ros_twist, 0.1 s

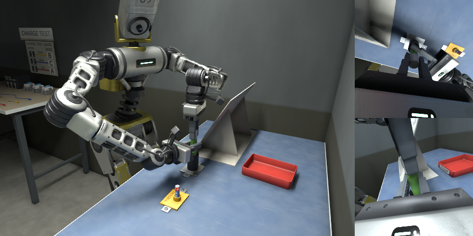R 408 -60 105, 11 99 -10, 99 -11 1, 23. L 406 -69 148, 0 0 -100, 24 -97 0, 23. Base. Camera 830 -745 489, -56 76 -33, 80 60 2

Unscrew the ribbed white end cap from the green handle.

right_twist: {linear: {x: 0.000, y: 0.000, z: 0.000}, angular: {x: 0.00, y: 0.00, z: 0.00}}
right_gripper: {position: 0.000}
left_twist: {linear: {x: 0.006, y: 0.004, z: 0.001}, angular: {x: 0.00, y: 0.00, z: 2.06}}
left_gripper: {position: 0.000}
cmd_vel: {linear: {x: 0.000, y: 0.000}, angular: {z: 0.00}}
